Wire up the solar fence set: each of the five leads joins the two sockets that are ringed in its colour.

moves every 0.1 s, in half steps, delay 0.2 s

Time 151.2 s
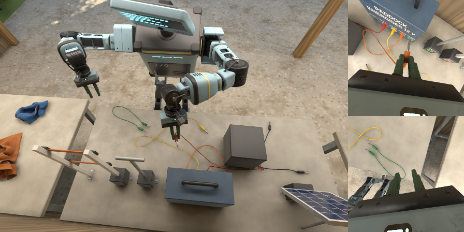C560 R387694399510594467405499469031e345665481 L497687331507589456401500485013e564642385

B499462500
B499463500
B500464500
B500464500
B499466500
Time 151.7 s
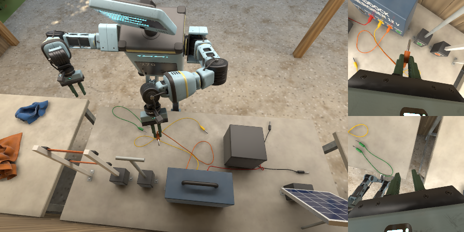C560 R367694402510594467405500468031e325665484 L476687334507589456401500485013e544642388

B499468500
B500470500
B500473500
B499476500
B499479500
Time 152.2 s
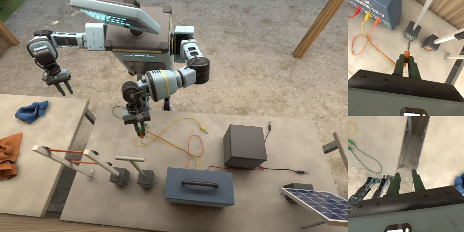C560 R350694404510594467405500468031e306665486 L459687336507589456401500485013e525642390

B500482500
B500486500
B500489500
B500493500
hold
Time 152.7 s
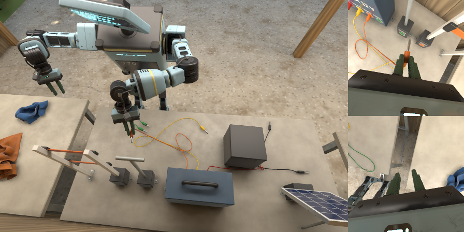C560 R337694405511594467405500468031e296665487 L447687337507589456401500485013e514642392

hold
hold
hold
hold
hold
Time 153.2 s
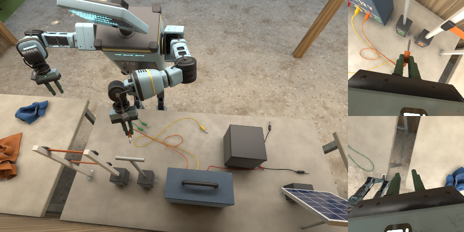C560 R336694405510594467405499468031e294665488 L445687337507589456401500485013e513642392

hold
hold
hold
L488512497500504500500
L472526493503510501500
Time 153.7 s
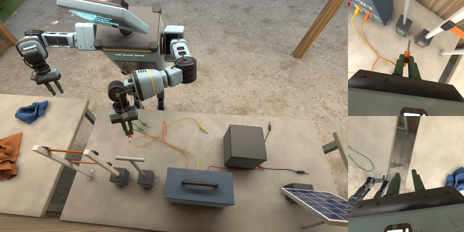C560 R336694405510594467405500468031e294665488 L445687337507589456401500485013e513642392

L459546488503516501500
L451560486503518501500
L449566482504520500500
L452564479504520500500
L459554475502518499500e462532494
